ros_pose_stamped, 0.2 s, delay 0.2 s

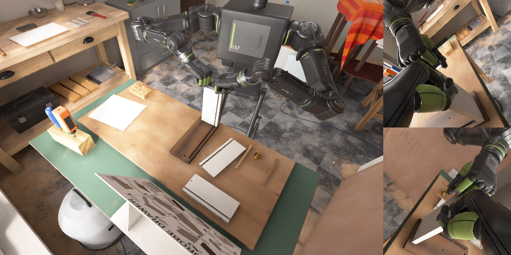R 330 -103 1031, 7 16 -99, 15 98 16, 0, tips 35 65 102, 21 42 63, 5 40 63, -10 37 59, -22 37 55. L 342 -19 1031, 0 -17 -98, 15 97 -17, 0, tips 35 -65 102, 20 -42 64, 5 -40 63, -10 -38 59, -22 -38 55. Base. Camera 1025 149 1594, -61 -27 -74, -42 91 1
right_pose: {position: {x: 0.3303, y: -0.1031, z: 1.0312}, orientation: {x: 0.077, y: 0.993, z: 0.081, w: 0.027}}
right_gripper: {position: 0.0000}
right_thumb: {thumb_x: 0.0351, thumb_y: 0.0653, thumb_z: 0.1019}
right_index: {index_x: 0.0207, index_y: 0.0419, index_z: 0.0635}
right_middle: {middle_x: 0.0055, middle_y: 0.0399, middle_z: 0.0627}
right_ring: {ring_x: -0.0099, ring_y: 0.0372, ring_z: 0.0591}
right_little: {little_x: -0.0217, little_y: 0.0371, little_z: 0.0548}
left_pose: {position: {x: 0.3419, y: -0.0193, z: 1.0312}, orientation: {x: 0.077, y: 0.993, z: -0.087, w: 0.008}}
left_gripper: {position: 0.0000}
left_thumb: {thumb_x: 0.0350, thumb_y: -0.0651, thumb_z: 0.1020}
left_index: {index_x: 0.0205, index_y: -0.0417, index_z: 0.0639}
left_middle: {middle_x: 0.0054, middle_y: -0.0404, middle_z: 0.0634}
left_ring: {ring_x: -0.0095, ring_y: -0.0375, ring_z: 0.0587}
left_little: {little_x: -0.0219, little_y: -0.0376, little_z: 0.0547}
base: {forward: 0.0000, left: 0.0000, turn_left: 0.000}

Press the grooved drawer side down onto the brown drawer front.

right_pose: {position: {x: 0.3283, y: -0.1057, z: 1.0129}, orientation: {x: 0.076, y: 0.995, z: 0.066, w: 0.014}}
right_thumb: {thumb_x: 0.0353, thumb_y: 0.0664, thumb_z: 0.1013}
right_index: {index_x: 0.0207, index_y: 0.0416, index_z: 0.0641}
right_middle: {middle_x: 0.0055, middle_y: 0.0410, middle_z: 0.0659}
right_ring: {ring_x: -0.0099, ring_y: 0.0373, ring_z: 0.0589}
right_little: {little_x: -0.0218, little_y: 0.0372, little_z: 0.0551}
left_pose: {position: {x: 0.3410, y: -0.0177, z: 1.0140}, orientation: {x: 0.076, y: 0.994, z: -0.072, w: 0.000}}
left_thumb: {thumb_x: 0.0347, thumb_y: -0.0652, thumb_z: 0.1018}
left_index: {index_x: 0.0205, index_y: -0.0419, index_z: 0.0642}
left_middle: {middle_x: 0.0053, middle_y: -0.0407, middle_z: 0.0641}
left_ring: {ring_x: -0.0096, ring_y: -0.0376, ring_z: 0.0592}
left_little: {little_x: -0.0214, little_y: -0.0367, little_z: 0.0549}
base: {forward: 0.0000, left: 0.0001, turn_left: 0.000}
